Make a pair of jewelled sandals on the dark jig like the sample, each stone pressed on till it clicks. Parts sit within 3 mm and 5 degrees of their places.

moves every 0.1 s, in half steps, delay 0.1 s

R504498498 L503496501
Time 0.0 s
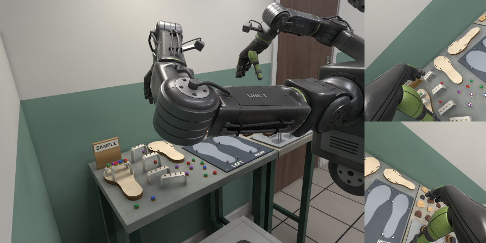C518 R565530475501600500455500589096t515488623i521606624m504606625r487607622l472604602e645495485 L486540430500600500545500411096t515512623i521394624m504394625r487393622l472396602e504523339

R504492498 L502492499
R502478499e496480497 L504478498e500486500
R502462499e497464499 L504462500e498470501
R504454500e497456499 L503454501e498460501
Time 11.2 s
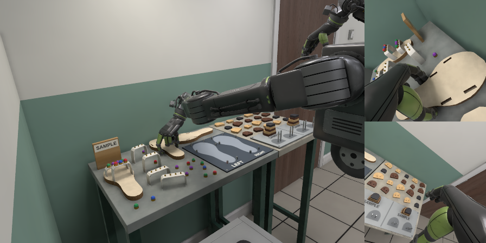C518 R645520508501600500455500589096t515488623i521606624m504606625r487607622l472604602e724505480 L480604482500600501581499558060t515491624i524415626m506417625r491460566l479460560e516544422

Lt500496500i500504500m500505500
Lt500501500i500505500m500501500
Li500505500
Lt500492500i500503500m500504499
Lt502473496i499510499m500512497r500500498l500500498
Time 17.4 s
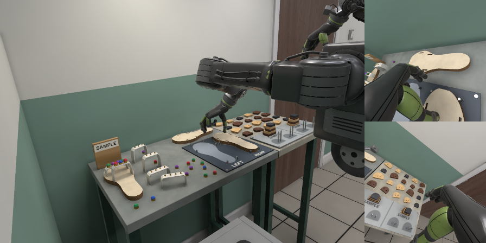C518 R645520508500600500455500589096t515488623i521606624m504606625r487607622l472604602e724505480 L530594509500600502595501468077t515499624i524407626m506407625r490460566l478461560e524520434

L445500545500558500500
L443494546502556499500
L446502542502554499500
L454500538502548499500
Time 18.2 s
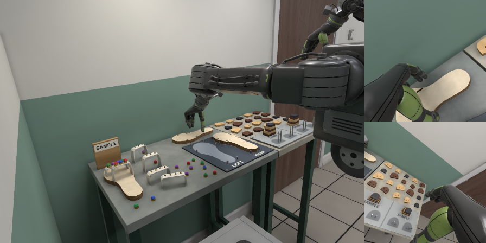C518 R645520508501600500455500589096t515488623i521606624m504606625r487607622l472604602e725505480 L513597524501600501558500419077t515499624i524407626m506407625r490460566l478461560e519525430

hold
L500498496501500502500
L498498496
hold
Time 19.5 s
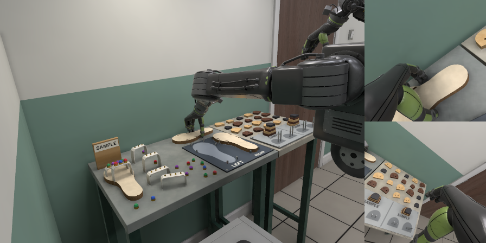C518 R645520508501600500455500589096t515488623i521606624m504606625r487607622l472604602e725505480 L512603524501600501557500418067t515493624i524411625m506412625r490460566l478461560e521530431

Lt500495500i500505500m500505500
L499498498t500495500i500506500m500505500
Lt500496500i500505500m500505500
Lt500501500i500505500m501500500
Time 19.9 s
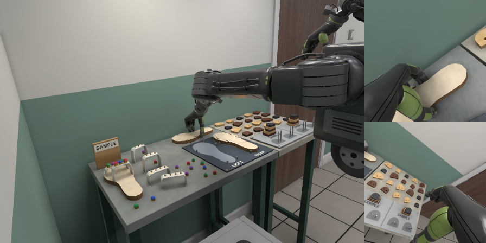C518 R645520508501600500455500589096t515488623i521606624m504606625r487607622l472604602e725505480 L512603524501600500557500418056t515489624i524418625m506418625r490460566l478461560e521530431

Lt500492500m500503499
Lt502474496i499511499m500511497r500500497l501500498
Lt503457489i498518497m499519495
Lt504455486i498522496m499522494r500500497l501499497
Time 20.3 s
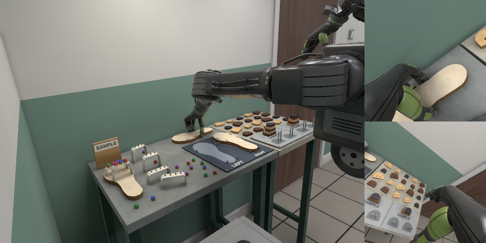C518 R645520508501600500455500589096t515488623i521606624m504606625r487607622l472604602e725505480 L512603524501600500557500418053t515487624i524420625m506419625r490460565l479461559e521530431

Lt504455485i498524495m499524493r500500497l501500497
Li498525495r500500497
Lr500500497l500500498
Lr500500497l500500498
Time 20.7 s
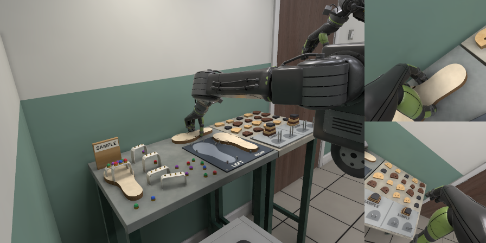C518 R645520508501600500455500589096t515488623i521606624m504606625r487607622l472604602e725505480 L512603524501600500557500418051t515486624i523420625m506419625r490460561l479461555e521530431

L499496498
L501488497r500499497l500499498
L502476495
L501460486500508500500e483472484
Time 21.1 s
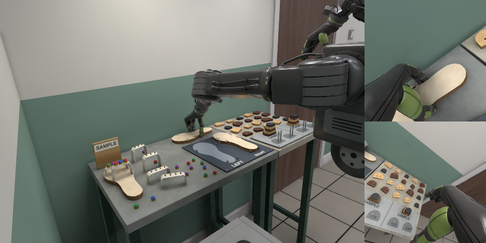C518 R645520508501600500455500589096t515488623i521606624m504606625r487607622l472604602e725505480 L513602524501600500557500418051t515486625i523420625m506419625r490460558l479460553e520529430

L506452472500520500500t503455484r500499499l500499499e468464469
L510460451500536500500e451470447
Re500498500 L516480433500550500500e446482431
Re500500500 L520490426502556499500r499499499l500499499e447490426
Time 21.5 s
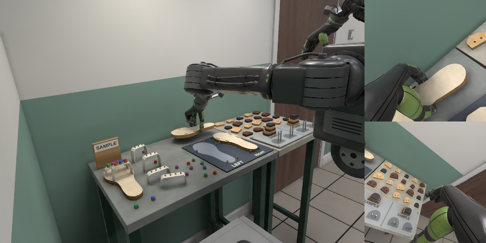C518 R645520508500600500455500589096t515488623i521606624m504606625r487607622l472604602e725504479 L515594517501600500540500408051t515486624i523420625m506419625r490458557l478459552e510522419

L521496423502558499500e456496430
L521498423500560500500
L522498425500560500500
L522500425499560498500
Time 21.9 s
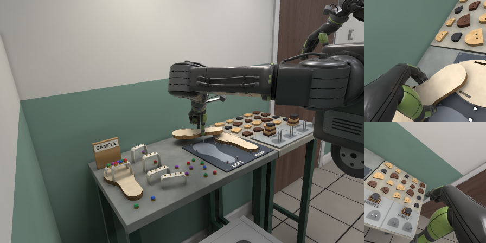C518 R645520507501600500455500589096t515488623i521606624m504606625r487607622l472604602e725504479 L519593501500600501497501400051t515486624i523420625m506419625r490458556l478458551e502522404

L522498425499560498500
L522498425500560500500
L522498425502560499500
L522498425502558499500
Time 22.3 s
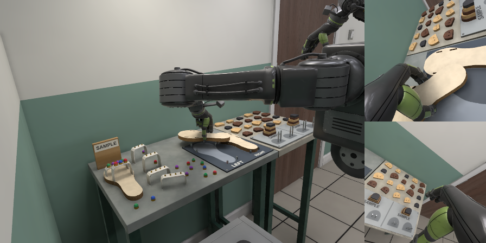C518 R645520507501600500455500589096t515488623i521606624m504606625r487607622l472604602e725504479 L524593485500600501454501411051t515486624i523420625m506419625r490458556l478458551e498526391

L521500428500556500500
L519502438499550498500e496506475
L517504450499540498500
L511512469500526500500
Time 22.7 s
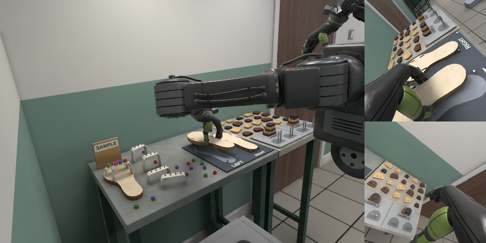C518 R645520507501600500455500589096t515488623i521606624m504606625r487607622l472604602e725504479 L528594470501600501423501436051t515486624i523420625m506419625r490458556l478458551e497528385

L504516486500512500500
L502510495
L501502497
hold
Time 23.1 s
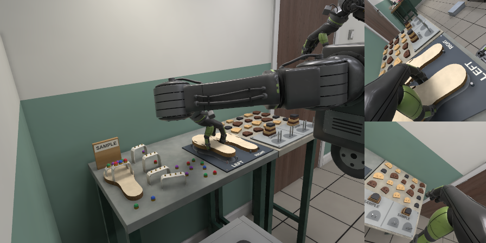C518 R645520508501600500455500589096t515488623i521606624m504606625r487607622l472604602e724504480 L529597468501600501418501443051t515486624i523420625m506419625r490458556l478458551e497529385

hold
L501504497499500503500
L502510495497498504500
L503516496499498503500
L501520497
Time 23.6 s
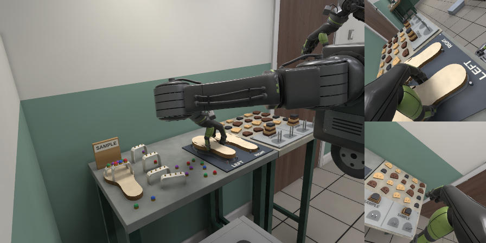C518 R645520507501600500455500589096t515488623i521606624m504606625r487607622l472604602e725504479 L529599467499600500419499442051t515486624i523420625m506419625r490458556l478458551e497530385

L501518497
L502512499
hold
L499500498
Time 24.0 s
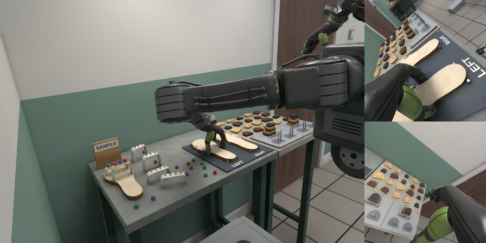C518 R645520507501600500455500589096t515488623i521606624m504606625r487607622l472604602e725504479 L529602467499600500419499442051t515486624i523420625m506419625r490458556l478458551e497531385

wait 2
Lt501476496i499513499m500512498
L501498497t500501500i500501500m500501500
Lt500502500i500498500m500498500
Lt500503500i500496500m500496500
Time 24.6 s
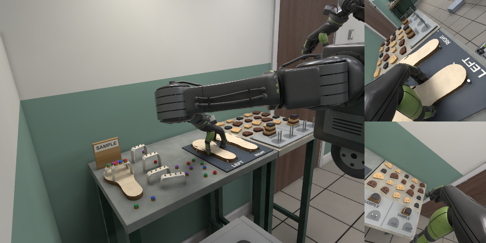C518 R645520508501600500455500589096t515488623i521606624m504606625r487607622l472604602e725504480 L529602467499600500419499442055t514489625i523419626m506418625r490458556l478458551e497531385

Lt500511499i500489500m500490500r500501502l500501501
Lt501513499i500487500m500487500r501503503l501502505
Lt501508500i500494500m500493500r500501506l500502503
L500496500t500505500i501495500m500496500r500501504l501502505
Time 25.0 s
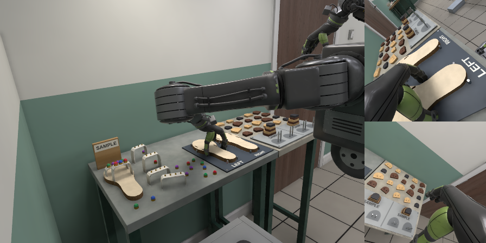C518 R645520507501600500455500589096t515488623i521606624m504606625r487607622l472604602e724504480 L529602467499600500419499442078t515500624i523407626m506406625r490460559l478460554e497531385

L500488500t500510500i501490499m500491500r500500503l501501504
L500478496r500500502l501501504
L493464486501504502500r500500502l500500502
L481456474505506502500r500500502l500500502
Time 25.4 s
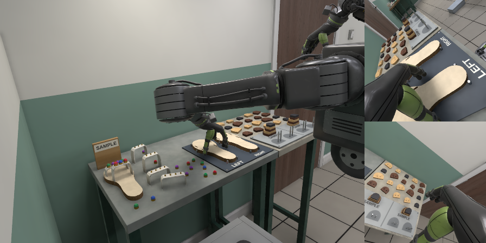C518 R645520508501600500455500589096t515488623i521606624m504606625r487607622l472604602e724504480 L528598466498600500418499443096t515510624i524398625m506397625r490460563l479461558e496530383

L465462451510510502500r500500502
L450474431513516502500r500500502e496488420
L440484421515520503500e501488416
L436490418516520505500
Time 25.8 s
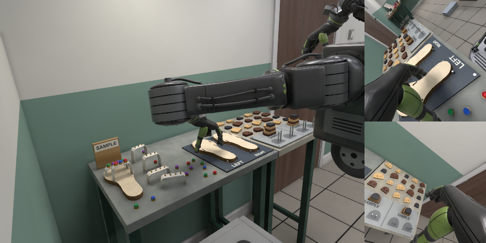C518 R645520507501600500455500589096t515488623i521606624m504606625r487607622l472604602e725504479 L518592453497599510412502452096t515510624i524397625m506397625r490460565l479461560e496527367

L438492417514520506500
L439490419514520506500
L438492417514520506500
L438492417515518508500
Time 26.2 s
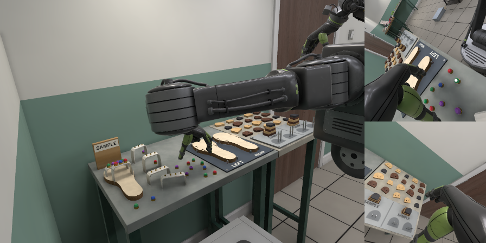C518 R645520507501600500455500589096t515488623i521606624m504606625r487607622l472604602e725504479 L504590435495597523406503466096t515510624i524397625m506397625r490460566l479461560e499526350

L439492419515518508500
L442492424514518509500
L453498437511516508500
L463506452510512506500
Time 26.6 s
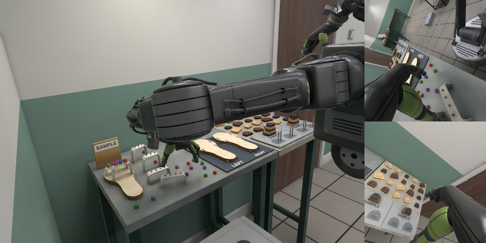C518 R645520507501600500455500589096t515488623i521606624m504606625r487607622l472604602e725504480 L491589419493594534402500479096t515510624i524397625m506397625r490460566l479461560e503523339

L478512471
L492516489501502502500
hold
hold
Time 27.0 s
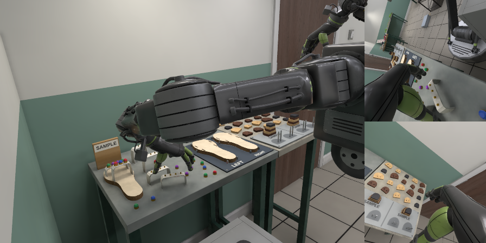C518 R645520507501600500455500589096t515488623i521606624m504606625r487607622l472604602e725504479 L488592415492593536402499482096t515510624i524397625m506397625r490460566l479461560e504523337

hold
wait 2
L503498501
L504498503
hold
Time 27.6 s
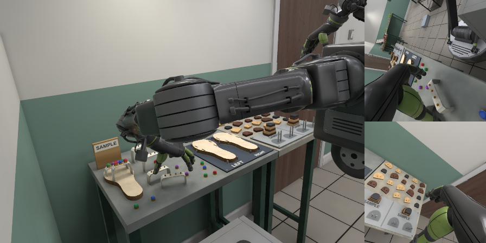C518 R645520507501600500455500589096t515488623i521606624m504606625r487607622l472604602e725504480 L488592415492593536402499482096t515510624i524397625m506397625r490460566l479461560e504523338

hold
hold
L500506500
L499514498
L500522496
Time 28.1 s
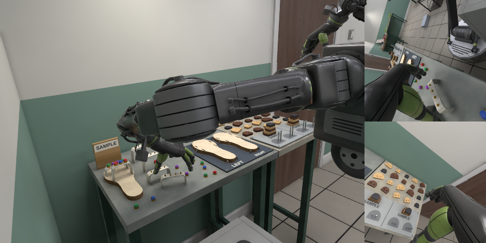C518 R645520507501600500455500589096t515488623i521606624m504606625r487607622l472604602e725504480 L488593415492593536402499482096t515510624i524397625m506397625r490460566l479461560e504523338

L500528496
L501526497
L502518499t500493501i500506501m500505500
L503508501i500507501
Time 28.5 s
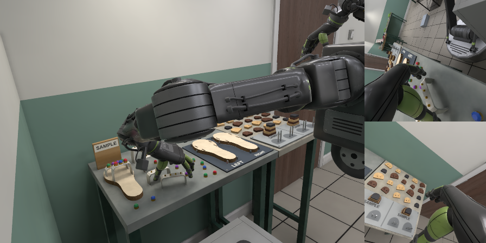C518 R645520507501600500455500589096t515488623i521606624m504606625r487607622l472604602e725504480 L488599415492593536402499482096t515510624i524397625m506397625r490460566l479461560e503524339

Lm500505500
L502500499t500496500i500504500m500505500
Li500504500m500505500
Lt500497500i500504500m500505500
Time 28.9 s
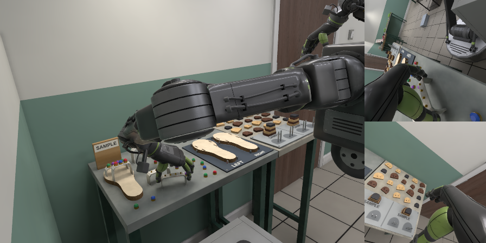C518 R645520507501600500455500589096t515488623i521606624m504606625r487607622l472604602e725504480 L488600415492593536402499482082t515502625i524405626m506404625r490460566l479461560e503524340

Lt500501500i500499500m501505500
Lm501505500
Lt500497500i499502500m500501500
Lt500487501i499506500m500503500r500499498l500500498
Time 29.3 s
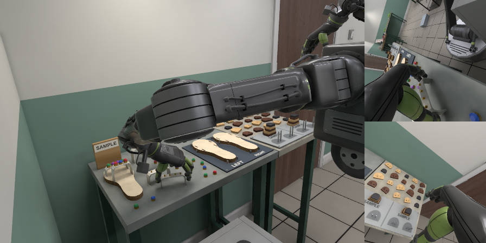C518 R645520507501600500455500589096t515488623i521606624m504606625r487607622l472604602e725504480 L488600415492593536402499482082t515504624i524405626m507409625r490460566l479461560e503524340

L500496500t501479501i499510501m499506500r500500497l501500497
L500488500t501479501i500509501m500509500
L503476501i500511500m500510499r500500497l501499497
L509456509500498500500i500511500m500511499r500500497
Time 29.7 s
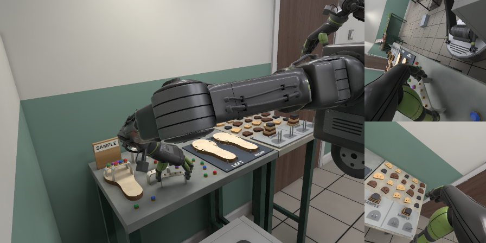C518 R645520507501600500455500589096t515488623i521606624m504606625r487607622l472604602e725504480 L488597415492593536402499482077t515500625i524407626m506408625r490460562l479461557e503524339

L516440521501496502500l501500498
L532446547501494502500i499510501r500500497l500500498
L548462570503490501500
L558478585504488503500r500499497l500500498
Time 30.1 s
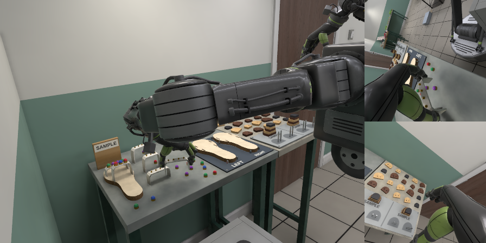C518 R645520507501600500455500589096t515488623i521606624m504606625r487607622l472604602e725504479 L494587425490592537403498477077t515500625i524407625m506408625r490460559l479460554e503523339

L561492590504488503500
L561498590504488503500l500499498
L561500590505486502500e481508553
Re499506503 L563500589505486502500r499499499e481504562
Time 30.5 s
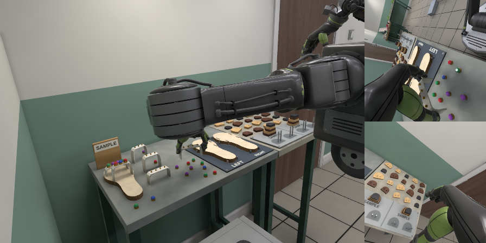C518 R645520507501600500455500589096t515488623i521606624m504606625r487607622l472604602e725504480 L507586445484591538406497467077t515500625i524407626m506408625r490459557l478459552e499526350

L562498587505488502500
L560498588505488502500r499499499l500499499
L560500588505488502500
L560500588505486502500
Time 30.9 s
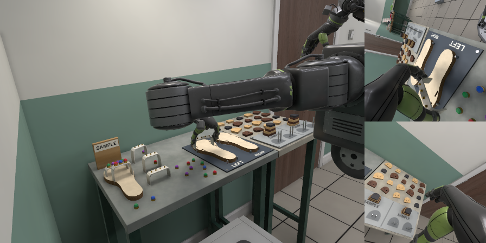C518 R645520507501600500455500589096t515488623i521606624m504606625r487607622l472604602e724505480 L520587465479590539409497459077t515500625i524407626m506408625r490458556l478458551e496527367

L560500588505486502500
L560500588506488503500e506496596
L559500586506488503500
L559500586506488503500
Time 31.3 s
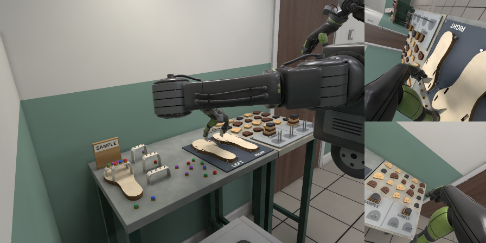C518 R645520508501600500455500589096t515488623i521606624m504606625r487607622l472604602e724505480 L533587485474588540413497450077t515500625i524407626m506408625r490458556l478458551e497527388

L556502584505488502500
L545514569505490502500
L532526548505492502500
L516528526
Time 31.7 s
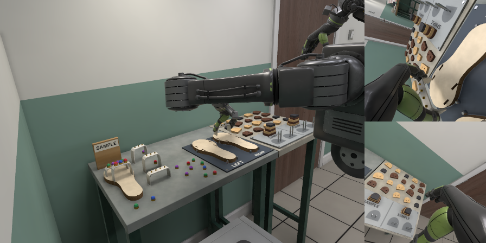C518 R645520508501600500455500589096t515488623i521606624m504606625r487607622l472604602e724505480 L544590501470586541417498444077t515500625i524407626m506408625r490458556l478458551e502530405

L504522507502498499500
L497512499
hold
hold
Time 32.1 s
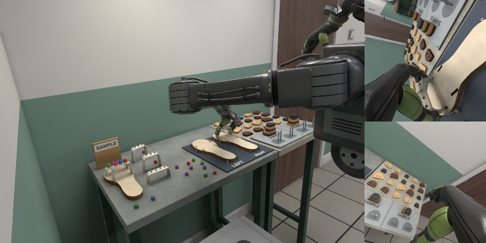C518 R645520508501600500455500589096t515488623i521606624m504606625r487607622l472604602e724505480 L544593503470586542418499443077t515500625i524407626m506408625r490458556l478458551e503532406

hold
hold
hold
L497498495
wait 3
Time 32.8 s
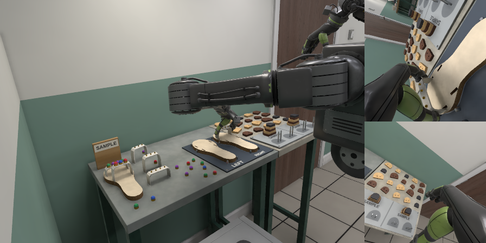C518 R645520508501600500455500589096t515488623i521606624m504606625r487607622l472604602e724505480 L544594502470586542418499443077t515500625i524407626m506408625r490458556l478458551e503532406

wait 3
L504494500502498504500
L507492501
L507496501503498501500
L502502499
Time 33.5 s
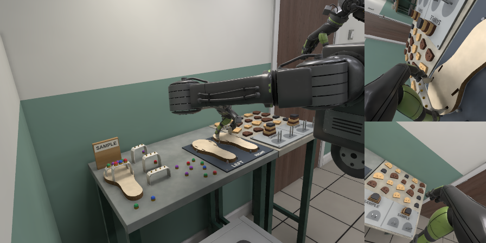C518 R645520508501600500455500589096t515488623i521606624m504606625r487607622l472604602e724505480 L545593503468585542418498442077t515500625i524407626m506408625r490458556l478458551e503533406

L501504497
L501504497
L501504497
hold
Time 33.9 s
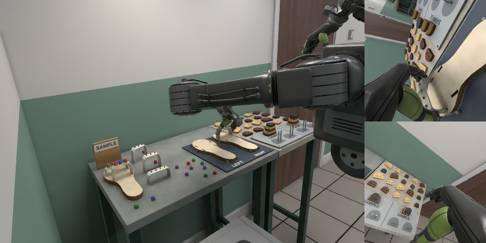C518 R645520508501600500455500589096t515488623i521606624m504606625r487607622l472604602e724505480 L545594503468585542419499442077t515500625i524407626m506408625r490458556l478458551e504533406

L500500496
L500500496497500499500
L498502501490500494500
L496502505483500489500e509476525
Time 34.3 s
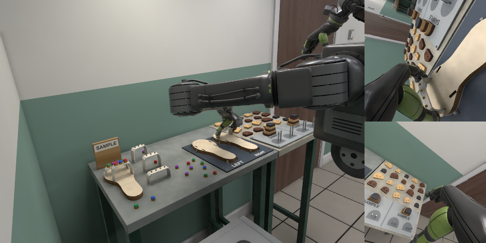C518 R645520508501600500455500589096t515488623i521606624m504606625r487607622l472604602e724505480 L545595502469586541419498442077t515500625i524407626m506408625r490458556l478458551e504533407

L494502506483500489500
L496500505488500490500
hold
hold
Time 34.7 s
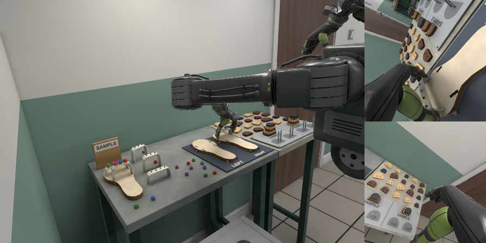C518 R645520508501600500455500589096t515488623i521606624m504606625r487607622l472604602e724505480 L544596504476592531418498442077t515500625i524408626m506408625r490458556l478458551e505530410

hold
hold
L500502496
L498504496t500485501i500507501m499507500r500499500
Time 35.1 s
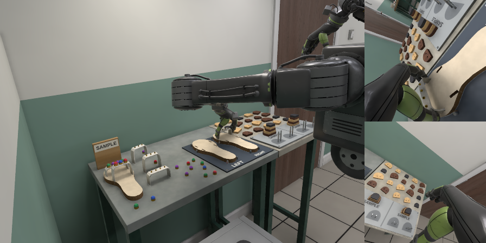C518 R645520508501600500455500589096t515488623i521606624m504606625r487607622l472604602e724505480 L544596503476592531418498442077t515500625i524408626m506408625r490458556l478458551e505531410

L498504496t500495500i500502500m500502500
L499502498t500501500i500499500m500499500r500501500
Lt500503500i500497500m500497500r500501500
Lt500505500i500495500m500495500
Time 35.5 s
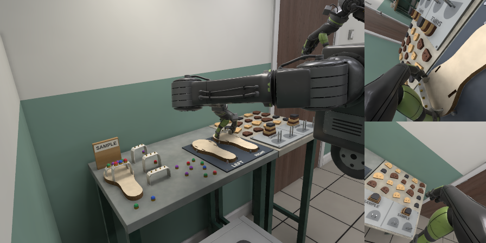C518 R645520508501600500455500589096t515488623i521606624m504606625r487607622l472604602e724505480 L544597503476592531418498442082t515503625i524406626m506407625r490458556l478458551e505531410

Lt500508499i500491500m500489500r500501504l500502504
Lt500505499i500494500m500491500l500501503
Li500497500m500495500r500501507l501502506
L501496497i500499500m500499500
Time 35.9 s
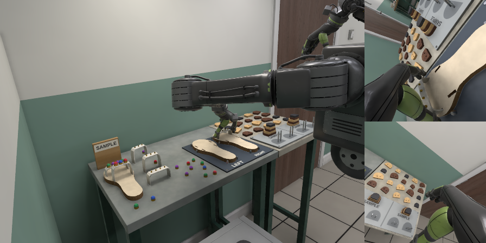C518 R645520508501600500455500589096t515488623i521606624m504606625r487607622l472604602e724505480 L544597503476592531418498442096t515509624i524397625m506397625r490460561l478460555e505531410

L501488497t500501500r500500504l500500503
L498476496l500500502
L492458489r500500502
L482446475r500500502
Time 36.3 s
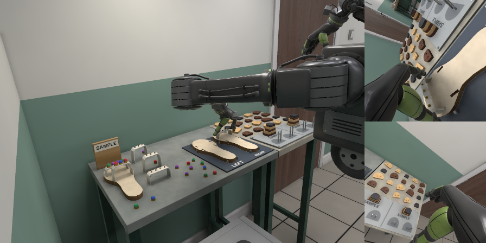C518 R645520508501600500455500589096t515488623i521606624m504606625r487607622l472604602e724505480 L543592502476592531418498442096t515510624i524397625m506397625r490460565l478461558e504529409

L462452454l501500501
L442468433
L432486423499500498500e471492411
L430496419e476492408
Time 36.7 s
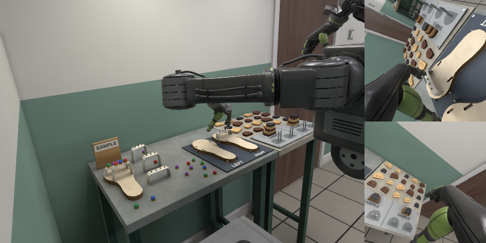C518 R645520507501600500455500589096t515488623i521606624m504606625r487607622l472604602e724505480 L532585489476592531418499442096t515510624i524397625m506397625r490460566l479461559e498526393

L430502419
L430502419
L430500419
L433502420497500499500
